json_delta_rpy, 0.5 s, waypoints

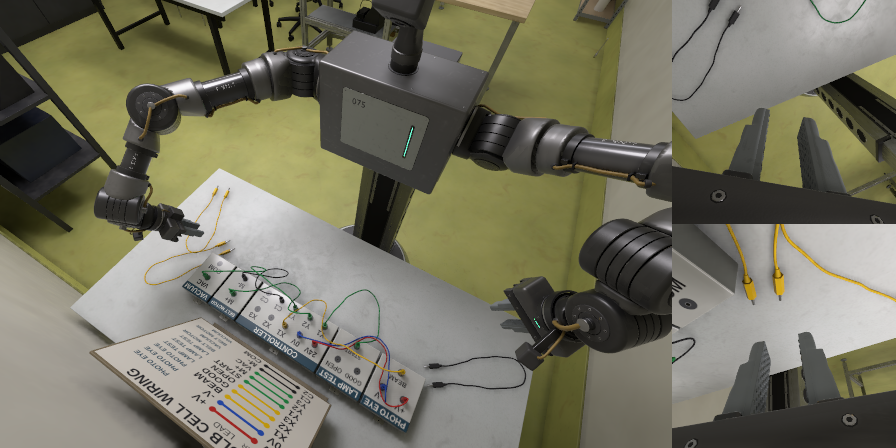R 489 -415 127, -46 29 -84, -41 -91 -8, 26. L 409 396 391, -19 -21 -96, -50 -82 28, 26. Base. Camera 708 188 946, -48 -24 -84, -50 87 3

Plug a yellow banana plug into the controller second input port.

{"right": {"position": {"x": 0.7, "y": 2.7, "z": -60.0}, "rotation": {"roll": -3.4, "pitch": 4.0, "yaw": -6.6}}, "left": {"position": {"x": -0.3, "y": 0.7, "z": -0.1}, "rotation": {"roll": -0.1, "pitch": 0.1, "yaw": 0.0}}, "base": {"forward": 0.1, "left": 0.0, "turn_left": 0.0}}
